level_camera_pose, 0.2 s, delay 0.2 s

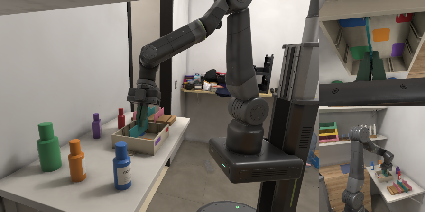R -66 219 611, -13 91 -39, 94 0 -33, 2. Camera 284, 0 25 97, 100 0 0
R483555403487591461594500467002

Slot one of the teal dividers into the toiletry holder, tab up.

R483559403487591461594500467000
